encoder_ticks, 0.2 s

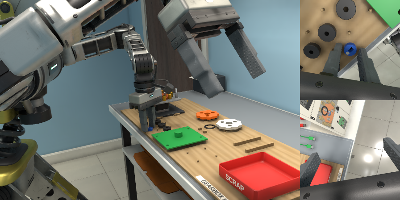R joints 126 70 -96 88 -110 102 -123, 470 -514 289, 37 -41 -83, -74 -67 0, 110. L joints 101 23 -106 109 96 -76 40, 374 44 24, 0 0 -100, -70 -71 0, 28. Torso joints 302. Base. Camera 328 -906 378, 6 96 -27, 99 -8 -8
3479,2846,954,3046,798,3206,645,110,3195,2306,839,3293,3136,1187,2501,28,302,0,0,2048

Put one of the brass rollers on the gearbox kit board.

3479,2846,954,3046,798,3206,645,110,3197,2309,842,3291,3141,1183,2499,34,302,0,0,2048
